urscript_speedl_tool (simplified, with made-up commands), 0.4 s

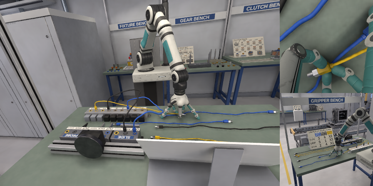R 192 469 656, 0 100 0, 19 0 98, 13, tips 0 -12 130, 103 -33 138, 11 12 132, -8 13 132, -103 -33 138. Base. Camera 473, -4 41 91, 99 11 0

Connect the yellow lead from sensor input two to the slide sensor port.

speedl(in_tool([0.001, 0.012, -0.035, 0.00, 0.00, 0.00]), a=5)
rq_move(254)
set_thumb([0.000, 0.000, 0.000])
set_index([-0.003, 0.002, 0.001])
set_middle([0.000, 0.000, 0.000])
set_ring([0.000, 0.000, 0.000])
set_little([0.004, 0.000, 0.002])
set_base([0.000, 0.000, 0.000])
